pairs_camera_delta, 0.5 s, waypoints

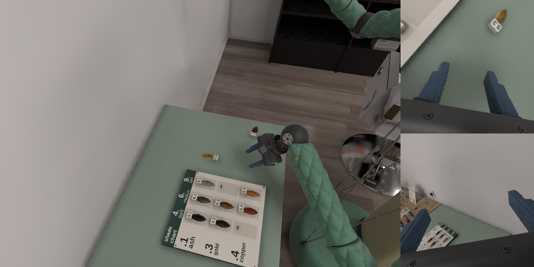R 217 -621 937, -82 50 -28, -55 -55 63, 110. L 198 96 997, -54 40 74, -17 -91 37, 50. Base. Camera 916, -1 -63 -78

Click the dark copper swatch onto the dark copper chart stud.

R: position x=+0 y=+0 z=-1 rotation rx=+0.1 ry=+0.0 rz=+0.0 | L: position x=+26 y=-75 z=+59 rotation rx=+5.2 ry=+1.5 rz=-30.8 | base forward=+0 left=+0 turn_left=+0.0
